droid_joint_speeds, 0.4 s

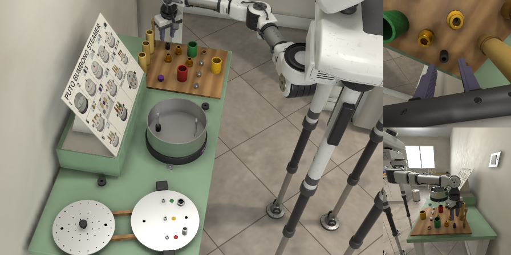R joints 70 88 -92 63 -94 84 -139, 761 -416 92, 5 -6 -100, 73 68 0, 38. Torso joints 627. Base. Camera 443 1193 1481, 7 -63 -77, -98 -17 5

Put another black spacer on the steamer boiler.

[0.02, -0.09, 0.00, 0.00, -0.16, -0.12, 0.06, 0.66, 0.001, 0.000, 0.000, 0.000]
